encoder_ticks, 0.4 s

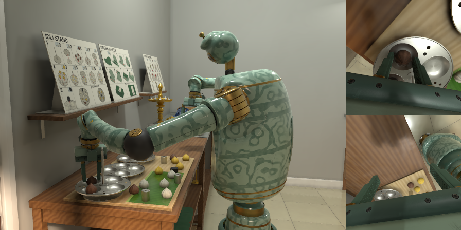R joints 81 111 -66 124 -104 103 88, 304 -462 194, 6 17 -98, -96 27 -1, 110. L joints 75 33 -62 79 107 -118 23, 583 222 64, 2 -4 -100, -83 -55 1, 41. Torso joints 270. Base. Camera 73 1203 448, 20 -97 -14, -98 -20 1
2966,3315,1301,3463,860,3217,3050,110,2900,2422,1343,2947,3271,700,2309,41,270,0,0,2048

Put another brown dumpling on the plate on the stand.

2965,3314,1301,3462,860,3217,3050,110,2954,2412,1307,3047,3345,664,2441,41,270,0,0,2048
